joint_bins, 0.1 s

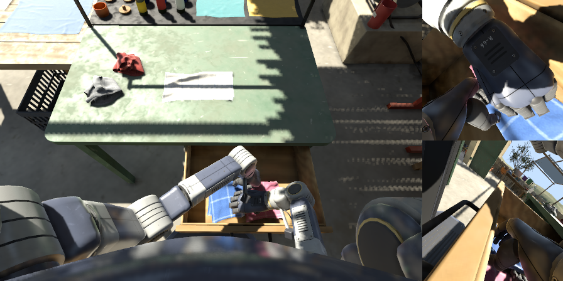R joints 1 -21 10 80 52 -78 -121, 199 -113 668, 0 19 -98, 0 98 19, 26, tips 15 26 124, 21 68 125, 4 67 125, -12 68 122, -27 70 109. L joints -51 20 -3 53 11 -62 -40, 293 -114 667, 0 39 -92, 1 92 39, 26, tips 15 -26 124, 21 -68 125, 4 -67 125, -13 -68 122, -28 -70 109. Torso joints 640. Base. Head 0 64. Camera 94 -1 1480, 44 0 -90, 0 -100 0

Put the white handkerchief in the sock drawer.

128 126 128 134 127 126 131 71 128 128 128 128 128 128 128 128 128 128 128 128 128 128 128 129 127 128 134 130 126 127 69 128 128 128 128 128 128 128 128 128 128 128 128 128 128 128 128 128 128 128 128 128
